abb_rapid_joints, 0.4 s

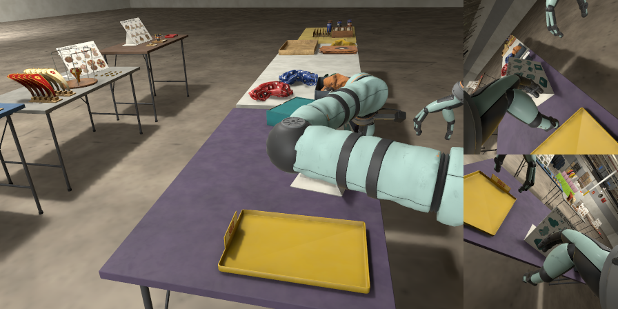R joints 74 56 -55 106 92 -80 53, 524 -109 283, 1 -1 -100, 81 58 0, 57, tips 13 5 105, 18 74 106, 4 75 105. L joints 80 60 -64 107 92 -72 54, 523 111 282, 0 0 -100, -82 57 0, 57, tips 13 -4 105, 18 -74 105, 4 -74 105. Torso joints 283. Base. Camera -216 671 698, 87 -24 -43, -30 -95 -6
T_ROB_R: MoveAbsJ [74.0,56.3,-54.6,106.4,92.0,-79.8,53.1], vmax, fine, tool0;
T_ROB_R: g_MoveTo 57.3;
T_ROB_R: Set_thumb [12.8,4.6,104.8];
T_ROB_R: Set_index [17.8,74.2,105.5];
T_ROB_R: Set_middle [3.8,74.7,105.3];
T_ROB_L: MoveAbsJ [80.3,59.5,-63.8,106.9,92.4,-72.5,54.3], vmax, fine, tool0;
T_ROB_L: g_MoveTo 57.1;
T_ROB_L: Set_thumb [12.9,-4.3,105.0];
T_ROB_L: Set_index [18.0,-74.1,105.0];
T_ROB_L: Set_middle [3.9,-74.0,104.9];
Set_torso [283.2];
Set_base [0.0,0.0,0.0];

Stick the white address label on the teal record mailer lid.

T_ROB_R: MoveAbsJ [74.0,56.3,-54.6,106.3,92.0,-79.8,52.9], vmax, fine, tool0;
T_ROB_R: g_MoveTo 56.9;
T_ROB_R: Set_thumb [12.7,4.5,104.8];
T_ROB_R: Set_index [18.3,74.4,105.3];
T_ROB_L: MoveAbsJ [80.3,59.4,-63.8,106.7,92.4,-72.5,54.3], vmax, fine, tool0;
T_ROB_L: g_MoveTo 57.7;
T_ROB_L: Set_index [18.0,-75.0,105.8];
T_ROB_L: Set_middle [3.9,-73.9,104.9];
Set_base [51.2,-97.9,4.6];
